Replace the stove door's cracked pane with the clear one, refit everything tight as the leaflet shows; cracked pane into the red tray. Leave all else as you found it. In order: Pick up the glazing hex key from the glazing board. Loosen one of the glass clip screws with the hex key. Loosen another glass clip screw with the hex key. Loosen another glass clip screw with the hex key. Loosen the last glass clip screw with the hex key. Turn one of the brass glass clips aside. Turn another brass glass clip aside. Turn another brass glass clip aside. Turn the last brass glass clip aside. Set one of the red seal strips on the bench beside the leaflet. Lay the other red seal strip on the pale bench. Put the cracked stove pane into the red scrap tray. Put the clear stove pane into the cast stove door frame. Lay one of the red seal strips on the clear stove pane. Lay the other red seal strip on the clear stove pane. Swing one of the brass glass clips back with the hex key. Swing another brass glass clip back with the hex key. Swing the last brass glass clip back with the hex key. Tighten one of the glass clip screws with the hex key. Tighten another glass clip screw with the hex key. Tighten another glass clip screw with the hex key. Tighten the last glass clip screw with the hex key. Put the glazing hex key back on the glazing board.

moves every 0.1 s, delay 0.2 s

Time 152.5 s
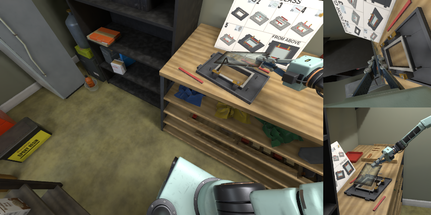C557 R608591370469535589528592473004e593512249 E530558

R500499500501501502500
hold
R500499500501500501500
R500499499
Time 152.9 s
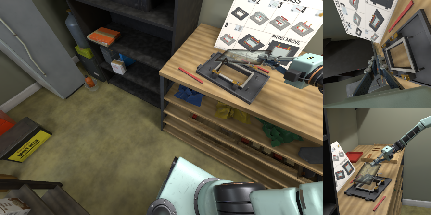C557 R609591370470534589526593473004e593512249 E530558

hold
hold
B500498500
B501496500
B501494500
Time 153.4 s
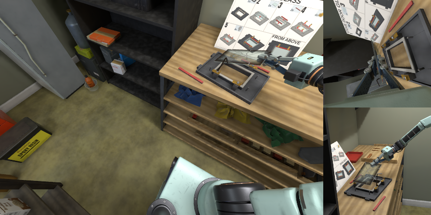C557 R609591370470534589527593473004e593512249 E530558

B502492500
B502489500
B503487500
B503486500
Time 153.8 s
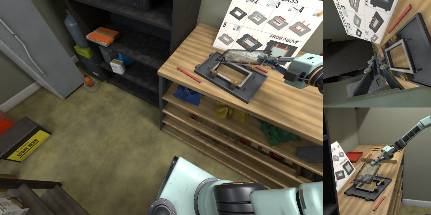C557 R609591370470534589527593473004e593512249 E530558

B503484500
B504481500
B504479500
B505478500
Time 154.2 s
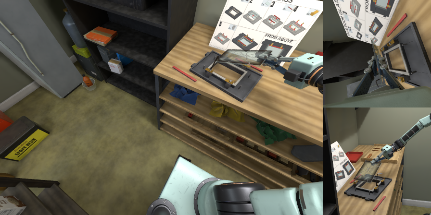C557 R609591370470534589527593473004e593512249 E530558

B505476500
B506474500
B506473500
B506471499
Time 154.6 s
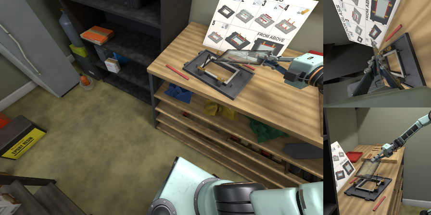C557 R609591370470534589527593473004e593512249 E530558

B506469499
B506468500
B507467500
B507466500
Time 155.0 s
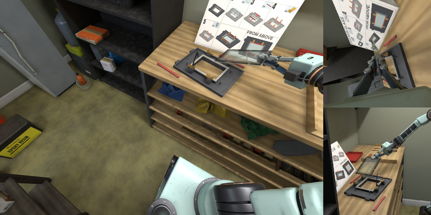C557 R609591370470534589527593473004e593512249 E530558

B508465500
B508464500
B508462500
B508461500
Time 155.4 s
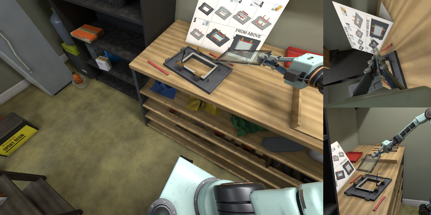C557 R609591370470534589527593473004e593512249 E530558

B508461500
B508460500
B508461500
B508460500
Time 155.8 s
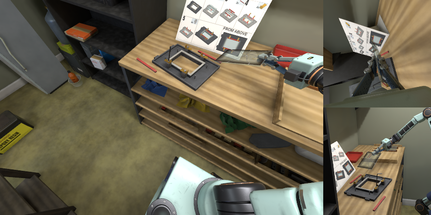C557 R609591370470534589527593473004e593512249 E530558

B509460499
B509459499
B509460500
B508460500
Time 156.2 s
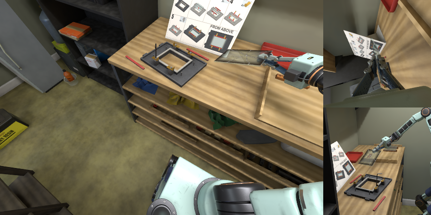C557 R609591370470534589527593473004e593512249 E530558

B508460500
B508460500
B509460500
B509461500
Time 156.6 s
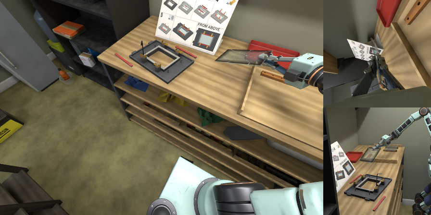C557 R609591370470534589527593473004e593512249 E530558

B508462500
B507462500
B507463500
B508464500
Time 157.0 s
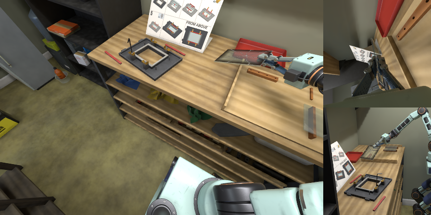C557 R609591370470534589527593473004e593512249 E530558

B508465499
B507466499
B507468500
B506469500
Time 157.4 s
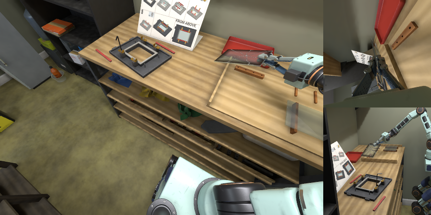C557 R609591370470534589527593473004e593512249 E530558

B506470500
B506472500
B506474500
B505476500
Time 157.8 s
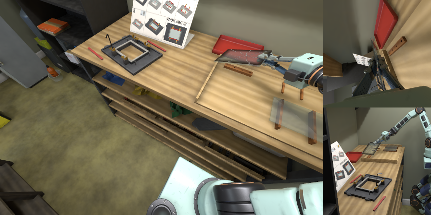C557 R609591370470534589527593474004e593512250 E530558

B505477500
B504479500
B504481500
B504483500
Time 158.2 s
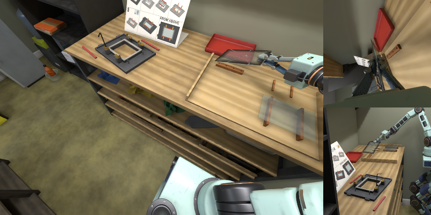C557 R609591370470534589527593473004e593512249 E530558

B503485500
B503487500
B502489500
B502491500
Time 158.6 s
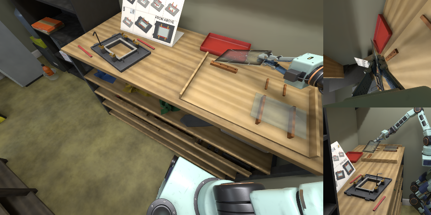C557 R609591370470534589527593474004e593512249 E530558

B501493500
B501495500
B501497500
hold
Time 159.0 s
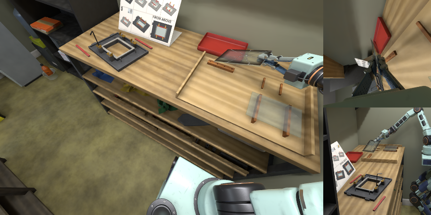C557 R609591370470534589527593473004e593512249 E530558

hold
hold
R501502524501497501500
R503505549501494501500
R503508560501493501500
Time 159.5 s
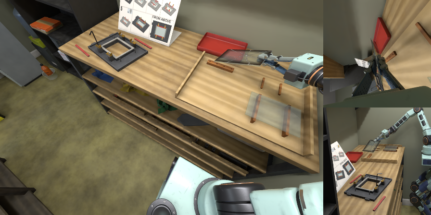C557 R609591371469534589527593474004e596514252 E530558

R503506559502494501500
R503504558502494501500
R503505559501494501500
R503506560502494501500
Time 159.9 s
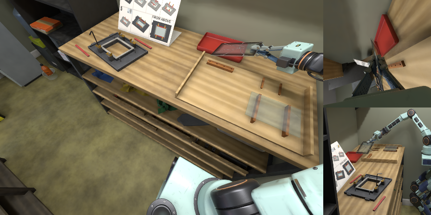C557 R610594396459534585529593477004e605529271 E530558

R503505558503495501500
R503504547502497501500
R502502537502498501500
R502500531502498501500
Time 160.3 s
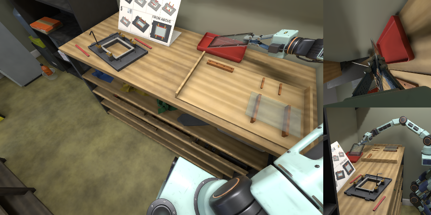C557 R612597421450533580531593480004e605549293 E530558

R502502527502498501500
R500501516502499500500
hold
R501496500
